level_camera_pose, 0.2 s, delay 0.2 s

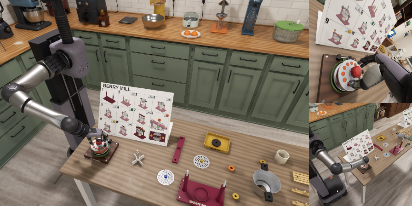R -301 828 689, 0 100 0, 91 0 42, 50, tips 12 8 104, 21 70 105, 5 70 105, -9 34 54. Base. Camera 921, -1 64 77, 100 1 0
R425707422500600500591500542050t500500500i500500500m500500500r500500500 B500500500

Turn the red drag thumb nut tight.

R424700422500600500591500542050i499501500m500501500r500500501
